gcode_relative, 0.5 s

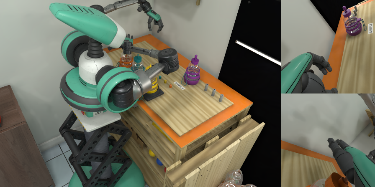R 375 318 1029, 24 42 -87, 43 76 49, 30, tips 55 104 75, 27 143 97, 4 153 102, -17 145 98, -40 123 86. L 630 327 1095, 0 0 -100, -64 77 0, 40, tips 15 -19 124, 23 -74 125, 6 -74 125, -10 -40 66, -21 -39 59. Base. Camera -330 -858 1848, 44 61 -66, 82 -57 2

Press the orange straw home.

T1 G91 G1 X0.2 Y0.4 Z-13.0
T2 G91 G1 X0.0 Y0.0 Z0.0 A0.0 B0.0 C0.0 S40.0
